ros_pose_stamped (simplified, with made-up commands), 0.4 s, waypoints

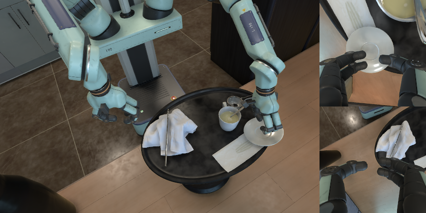R 696 -227 925, -8 3 -100, 36 93 0, 25, tips 0 -25 159, 15 23 160, -15 23 160. L 848 291 723, 23 5 -97, -96 20 -21, 29, tips 0 27 158, 15 -25 160, -15 -25 160. Camera 1149 -163 1486, -61 11 -78, 37 92 -16
right_pose: {position: {x: 0.6958, y: -0.2268, z: 0.9248}, orientation: {x: -0.183, y: -0.982, z: -0.009, w: 0.043}}
right_gripper: {position: 0.0247}
right_thumb: {thumb_x: 0.0000, thumb_y: -0.0246, thumb_z: 0.1589}
right_index: {index_x: 0.0152, index_y: 0.0227, index_z: 0.1604}
right_middle: {middle_x: -0.0152, middle_y: 0.0225, middle_z: 0.1603}
left_pose: {position: {x: 0.8482, y: 0.2914, z: 0.7228}, orientation: {x: -0.632, y: 0.766, z: -0.054, w: 0.104}}
left_gripper: {position: 0.0294}
left_thumb: {thumb_x: 0.0000, thumb_y: 0.0268, thumb_z: 0.1583}
left_index: {index_x: 0.0152, index_y: -0.0254, index_z: 0.1602}
left_middle: {middle_x: -0.0152, middle_y: -0.0250, middle_z: 0.1597}

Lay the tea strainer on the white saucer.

right_pose: {position: {x: 0.6958, y: -0.2263, z: 0.9249}, orientation: {x: -0.183, y: -0.982, z: -0.009, w: 0.044}}
right_gripper: {position: 0.0245}
right_thumb: {thumb_x: 0.0000, thumb_y: -0.0243, thumb_z: 0.1591}
right_index: {index_x: 0.0152, index_y: 0.0230, index_z: 0.1604}
right_middle: {middle_x: -0.0152, middle_y: 0.0223, middle_z: 0.1604}
left_pose: {position: {x: 0.8603, y: 0.2849, z: 0.7013}, orientation: {x: -0.674, y: 0.728, z: -0.053, w: 0.113}}
left_gripper: {position: 0.0297}
left_thumb: {thumb_x: 0.0000, thumb_y: 0.0267, thumb_z: 0.1587}
left_index: {index_x: 0.0152, index_y: -0.0255, index_z: 0.1605}
left_middle: {middle_x: -0.0152, middle_y: -0.0253, middle_z: 0.1598}
